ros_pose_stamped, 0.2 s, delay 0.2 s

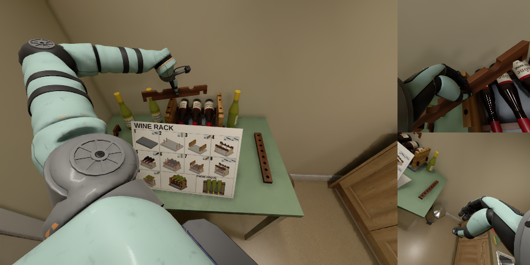R 344 -256 462, 0 0 -100, 92 38 0, 26, tips 12 20 105, 20 59 105, 6 59 105. L 451 548 264, 13 -14 -98, -49 -87 6, 9, tips 13 -30 104, 19 -52 105, 6 -52 106. Base. Head 42 46. Camera 64 55 640, 50 46 -73, 67 -75 -2
right_pose: {position: {x: 0.3445, y: -0.2557, z: 0.4617}, orientation: {x: 0.556, y: 0.831, z: -0.002, w: 0.000}}
right_gripper: {position: 0.0259}
right_thumb: {thumb_x: 0.0125, thumb_y: 0.0201, thumb_z: 0.1048}
right_index: {index_x: 0.0200, index_y: 0.0587, index_z: 0.1049}
right_middle: {middle_x: 0.0055, middle_y: 0.0586, middle_z: 0.1052}
left_pose: {position: {x: 0.4509, y: 0.5482, z: 0.2636}, orientation: {x: 0.963, y: -0.251, z: 0.081, w: 0.052}}
left_gripper: {position: 0.0088}
left_thumb: {thumb_x: 0.0130, thumb_y: -0.0304, thumb_z: 0.1045}
left_index: {index_x: 0.0192, index_y: -0.0516, index_z: 0.1054}
left_middle: {middle_x: 0.0057, middle_y: -0.0519, middle_z: 0.1055}
base: {forward: 0.0000, left: 0.0000, turn_left: 0.000}
head: {pan: 0.728, tilt: 0.800}

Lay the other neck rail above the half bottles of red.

right_gripper: {position: 0.0263}
right_thumb: {thumb_x: 0.0125, thumb_y: 0.0196, thumb_z: 0.1048}
right_middle: {middle_x: 0.0055, middle_y: 0.0591, middle_z: 0.1051}
left_pose: {position: {x: 0.4549, y: 0.4730, z: 0.2463}, orientation: {x: 0.917, y: -0.375, z: 0.125, w: 0.063}}
left_gripper: {position: 0.0000}
left_thumb: {thumb_x: 0.0145, thumb_y: -0.0469, thumb_z: 0.0980}
left_index: {index_x: 0.0179, index_y: -0.0417, index_z: 0.1018}
left_middle: {middle_x: 0.0046, middle_y: -0.0436, middle_z: 0.1022}
base: {forward: -0.0001, left: 0.0001, turn_left: 0.000}
head: {pan: 0.727, tilt: 0.800}
